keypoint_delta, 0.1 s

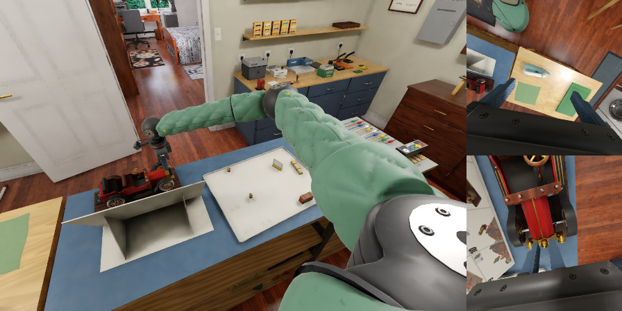R -312 667 681, 1 100 0, -44 0 90, 19. L -763 133 -105, 0 100 0, -83 0 -56, 110. Base. Head -34 41. Camera 789, 0 66 75, 100 -1 0

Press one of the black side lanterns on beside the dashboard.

R514474498498499499499499499 L499500500 B500500500
